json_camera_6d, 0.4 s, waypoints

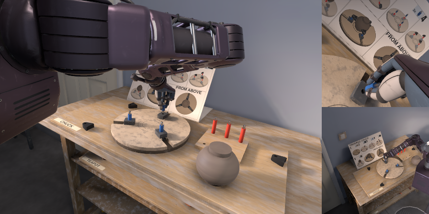R 8 -5 792, 1 91 41, 54 -35 76, 7, tips 13 28 105, 20 45 106, 5 49 106, -8 34 51, -18 34 46. Base. Camera 1239, 5 -92 -40
{"arm": {"position": [0.008, -0.005, 0.792], "rotation": [-0.839, -0.215, 0.499, 0.544, -0.347, 0.764], "gripper": 0.007, "thumb": [0.013, 0.028, 0.105], "index": [0.020, 0.045, 0.106], "middle": [0.005, 0.049, 0.106], "ring": [-0.008, 0.034, 0.051], "little": [-0.018, 0.034, 0.046]}, "base": [0.000, 0.000, 0.000]}

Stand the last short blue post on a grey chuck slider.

{"arm": {"position": [0.008, 0.002, 0.796], "rotation": [-0.839, -0.216, 0.499, 0.544, -0.354, 0.761], "gripper": 0.000, "thumb": [0.013, 0.035, 0.103], "index": [0.019, 0.042, 0.105], "middle": [0.005, 0.045, 0.104], "ring": [-0.008, 0.034, 0.051], "little": [-0.018, 0.033, 0.047]}, "base": [0.000, 0.000, 0.000]}
